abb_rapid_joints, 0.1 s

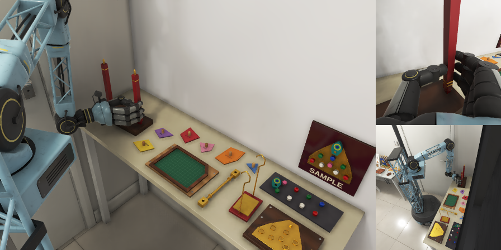R joints -15 73 4 115 67 -99 101, 680 -61 872, 63 -77 3, -77 -63 -8, 18, tips 0 9 162, 30 41 178, 0 50 179, -30 45 179. Torso joints 584. Camera -355 -544 1635, 77 19 -61, 25 -97 1
MoveAbsJ [-14.7,73.5,4.2,114.6,67.3,-98.5,100.5], vmax, fine, tool0;
g_MoveTo 17.7;
Set_thumb [0.0,8.7,162.1];
Set_index [30.3,41.4,178.4];
Set_middle [0.0,49.8,179.1];
Set_ring [-30.3,45.5,179.0];
Set_torso [584.3];

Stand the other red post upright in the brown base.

MoveAbsJ [-14.7,74.6,4.1,113.7,67.3,-98.6,100.7], vmax, fine, tool0;
g_MoveTo 2.4;
Set_thumb [0.0,14.2,157.7];
Set_index [30.3,31.7,176.5];
Set_middle [0.0,48.9,179.1];
Set_ring [-30.3,38.6,178.2];
